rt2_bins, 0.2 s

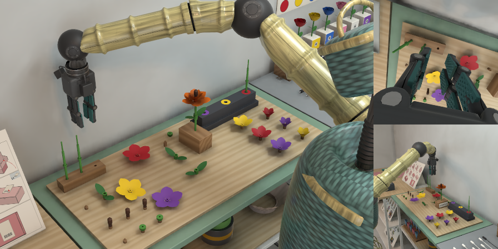R 838 180 225, -1 0 -100, -6 -100 0, 29. Base. Camera -335 905 1126, 59 -58 -57, -70 -72 0

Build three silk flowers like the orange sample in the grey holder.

0 130 149 118 128 128 128 189 128 128 128
